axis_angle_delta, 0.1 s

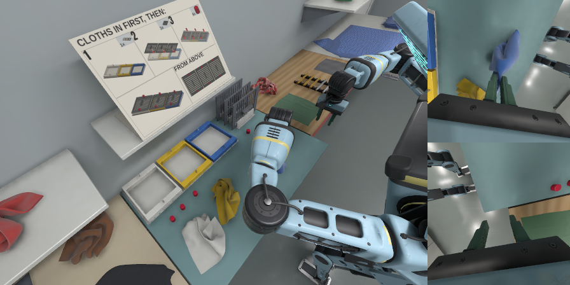R 412 -212 149, -1 0 -100, 100 0 -1, 46. L 477 143 170, 0 1 -100, -100 -8 0, 9. Base. Camera 282 596 821, 50 -42 -76, -71 -69 -9

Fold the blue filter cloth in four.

right position: 0.0 0.0 0.0
left position: 0.1 0.4 0.0; rotation: 0.01 0.00 -1.00 3.1; gripper: 0.5
base: 0.0 0.0 0.0
